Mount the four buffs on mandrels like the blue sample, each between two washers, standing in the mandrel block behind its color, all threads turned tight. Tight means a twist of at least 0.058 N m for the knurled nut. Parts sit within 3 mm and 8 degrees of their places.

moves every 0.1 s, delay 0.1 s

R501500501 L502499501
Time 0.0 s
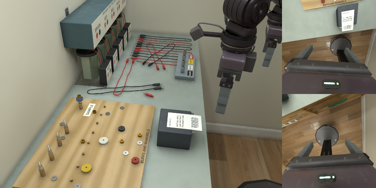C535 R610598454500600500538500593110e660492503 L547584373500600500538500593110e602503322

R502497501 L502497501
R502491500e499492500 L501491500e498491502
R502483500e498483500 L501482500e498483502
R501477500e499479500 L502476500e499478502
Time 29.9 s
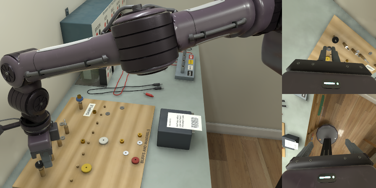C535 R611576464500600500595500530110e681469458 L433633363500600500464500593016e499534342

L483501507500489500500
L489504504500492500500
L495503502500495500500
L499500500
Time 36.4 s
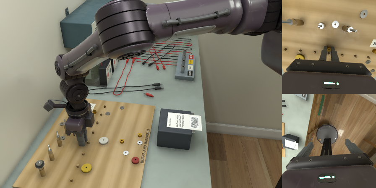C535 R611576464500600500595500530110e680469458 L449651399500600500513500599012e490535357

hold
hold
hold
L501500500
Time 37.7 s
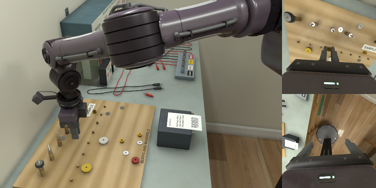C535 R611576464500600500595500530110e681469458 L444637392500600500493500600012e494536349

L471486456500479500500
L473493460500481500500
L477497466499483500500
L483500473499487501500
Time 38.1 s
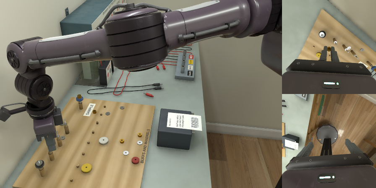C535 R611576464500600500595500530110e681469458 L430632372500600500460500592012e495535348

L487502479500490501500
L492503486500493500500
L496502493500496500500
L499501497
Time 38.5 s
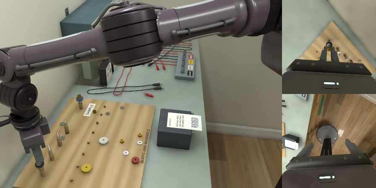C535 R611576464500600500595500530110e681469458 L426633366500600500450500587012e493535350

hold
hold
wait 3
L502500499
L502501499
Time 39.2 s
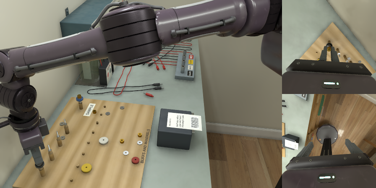C535 R611576464500600500595500530110e681469458 L426634366500600500450500586012e493536351

L502501500
L501501500
L501501500
L502501499
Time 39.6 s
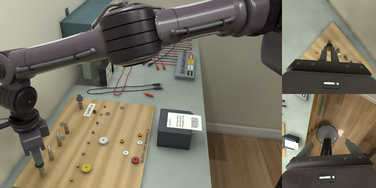C535 R611576464500600500595500530110e681469458 L426635366500600500450500586012e493536351

L502502499
L501502499
L501501500
L502501500
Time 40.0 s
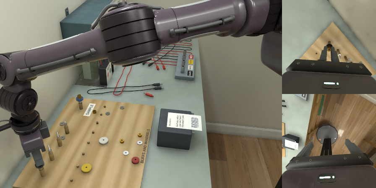C535 R611576464500600500595500530110e681469458 L426636366500600500450500586012e493536352

L502500499
hold
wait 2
L502501499
L502503499500503500500
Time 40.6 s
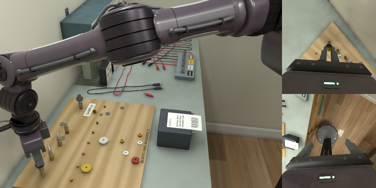C535 R611576464500600500595500530110e681469458 L426637366500600500450500586012e492536352

L502504499500523500500
L502504499500544500500
L501504499499553500500e497498505
L501504499499555500500e497500504
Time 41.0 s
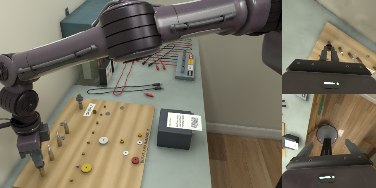C535 R611576464500600500595500530110e680469458 L426637366499600501481499598012e492535352

L501504499500556500500
L501504499500556500500
L502504499500556500500
L502504499499555500500
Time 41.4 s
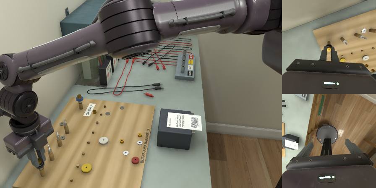C535 R611576464500600500595500530110e680469458 L426637366500600501561500580012e492533353

L502504499499555500500
L502504499500556500500
L502504499500556500500
L502504500500555500500
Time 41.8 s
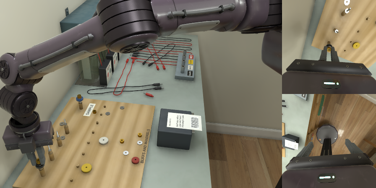C535 R611576464500600500595500530110e680469458 L425637366500600501600500508012e491531354

L502504500499555500500
L502504500499552500500e498502505
L502504500500533500500
hold
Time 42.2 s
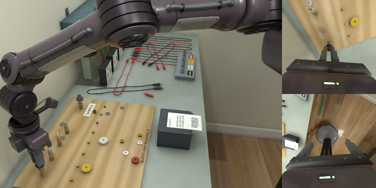C535 R611576464500600500595500530110e680469458 L425637366500600500574500433012e491529356

hold
hold
L502499499
L502493499
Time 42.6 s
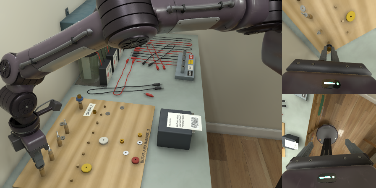C535 R611576464500600500595500530110e680469458 L425637366500600500568501426012e491529355

L502487499
L503482499
L503480500
L503479501
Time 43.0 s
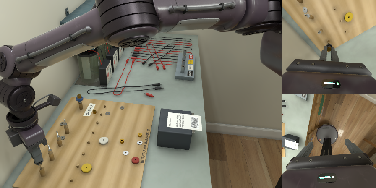C535 R611576464500600500595500530110e681469458 L425631366500600500567500426012e492527353

L508477507500498499500
L515476516500495499500
L526483529500493500500
L535490539500492500500
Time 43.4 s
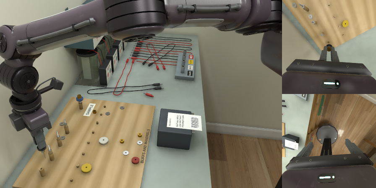C535 R611576464500600500595500530110e681469458 L430622371500600500571500430012e495524349

L539495544500491500500e505504491
L540498545500491500500
L540499545500491499500
L540500544500491499500
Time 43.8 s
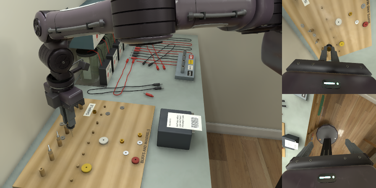C535 R611576464500600500595500530110e681469458 L447620391500600500580500440012e498523344

L539500544500491500500
L540499545501491500500
L540498545501491500500
L540499544500491499500
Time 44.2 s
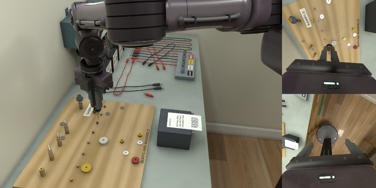C535 R611576464500600500595500530110e680469458 L464620411500600500587500452012e495526348

L540500545500491499500
L539499545500491500500
L540499544500491500500
L540499544500491500500
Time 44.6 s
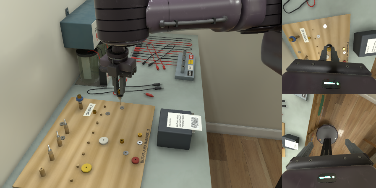C535 R611576464500600500595500530110e680469458 L481620432500600500593500464012e489531360

L540499544501491500500
L540499544501491500500
L539499545500491500500e495509553
L540498545500491499500e499501556
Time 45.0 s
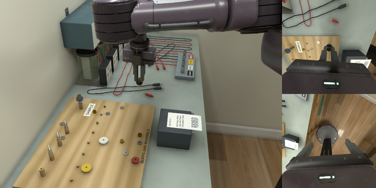C535 R611576464500600500595500530110e680469458 L498620452500600500597500477012e484538379

L539497545500491500500e504497557
L540498544500491500500e509493559
L540498544500491500500e514485559
Re498500502 L540498544501491500500e520478558
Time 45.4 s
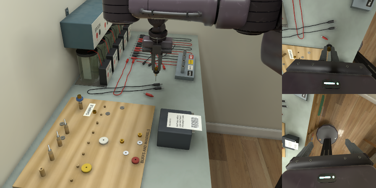C535 R611576464500600500595500530110e680469458 L515620473500600500600500491012e486536404

L540498544501491500500e527474556
Re499501500 L540498544500491500500e534475555
L539497543500491500500e537482550
L537498541501491500500e538493544
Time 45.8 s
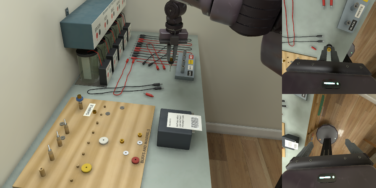C535 R611576464500600500595500530110e681470457 L532619493500600500600500505012e497526429

L532501535501493500500
L528502530501494499500
L522504524501495500500
L517504518500496500500
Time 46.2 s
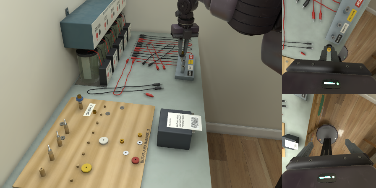C535 R611576464500600500595500530110e680469457 L545620509500600500599500516012e511525445

L511504510
L506504504501499500500
L502503501501499500500
hold
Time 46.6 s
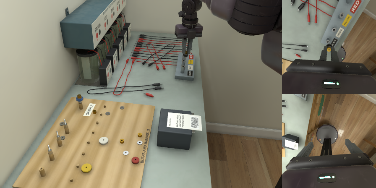C535 R611576464500600500595500530110e681469457 L549623513500600501598500519012e518528450

hold
hold
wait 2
L499499498
hold
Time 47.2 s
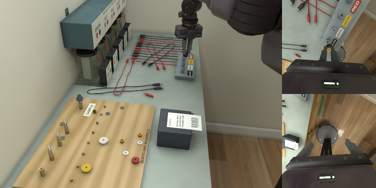C535 R611576464500600500595500530110e681469457 L549623513500600501598500519012e518528450

hold
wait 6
L499500498
L498502498
L498503498
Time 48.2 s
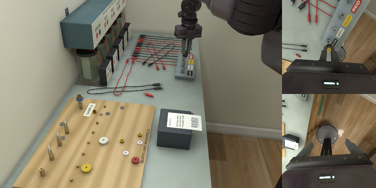C535 R611576464500600500595500530110e681469457 L548623513500600501598500519012e518528450

L499504498
L500504498
L500504499
L500504499
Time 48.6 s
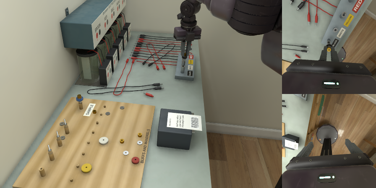C535 R611576464500600500595500530110e681469457 L548625513500600500598500519012e518529450

L500504498
L501503499
L501503499
L500502499
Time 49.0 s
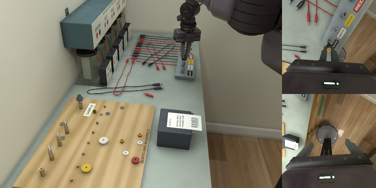C535 R611576464500600500595500530110e681469457 L548627513500600500598500519012e518530450

L500502499
L500504499
L501505499
L501504499
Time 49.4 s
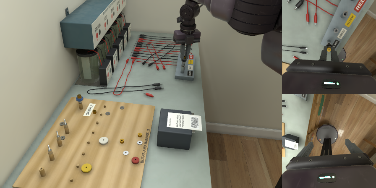C535 R611576464500600500595500530110e681469457 L548629513500600500598500519012e518531450

L500504499
L500505498
L501505498
L501504499
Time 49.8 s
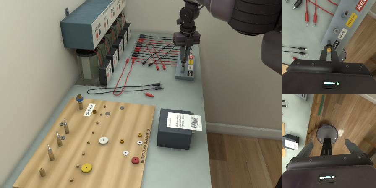C535 R611576464500600500595500530110e681469457 L548631513500600500598500519012e518533451

L500503499
L500503499
L500503499
L501502499
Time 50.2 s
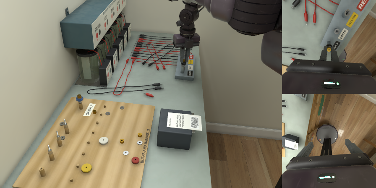C535 R611576464500600500595500530110e681469457 L548633513500600500598500519012e519534451

hold
hold
L500501499
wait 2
L500499498
L500497499500498500500
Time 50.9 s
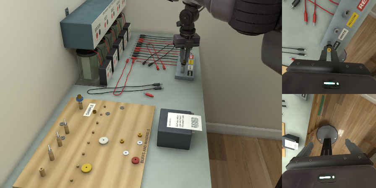C535 R611576464500600500595500530110e681469457 L548634513500600500598500519012e519534451

L500497499500489500500
L501498499500480500500e503501503
L501499499500485500500
L501501499
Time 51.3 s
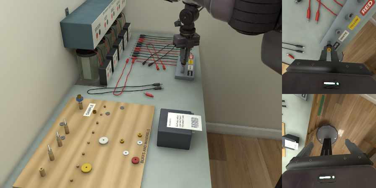C535 R611576464500600500595500530110e680469458 L548633513500600500594500535012e519534451

L501502499
L500502499
hold
hold
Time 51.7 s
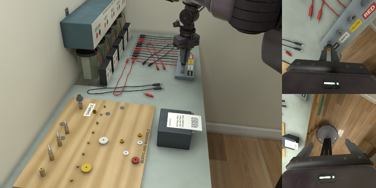C535 R611576464500600500595500530110e680469458 L548634513500600500592500539012e519535451

hold
L501499499
L501497499500504500500
L500497499500523500500
L500497499501543500500
L500498498501552500500
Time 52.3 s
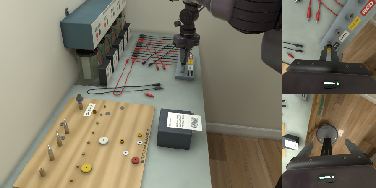C535 R611576464500600500595500530110e680469458 L548633513500600500597500524012e519534451

L500499499501550501500e509487504
L501500499500531501500
L501501499500511500500
hold
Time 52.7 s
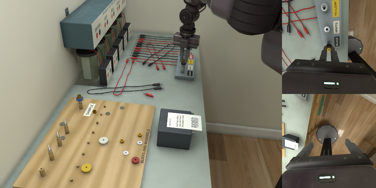C535 R611576464500600500595500530110e680469458 L548633513500600500591500458012e521529452

L500502499
hold
hold
L501501499
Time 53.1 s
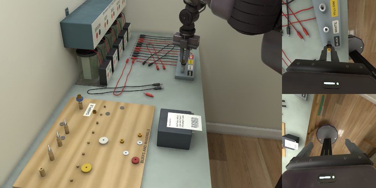C535 R611576464500600500595500530110e680469458 L548634513500600500591500458012e521529452

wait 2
L501499499
L501497499500498500500
L501497499500488500500
L501497499500480500500
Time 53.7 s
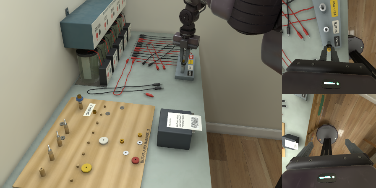C535 R611576464500600500595500530110e680469458 L548633513500600500591500459012e521529452

L500499499500485500500
L500501498
L501502499
L501502499
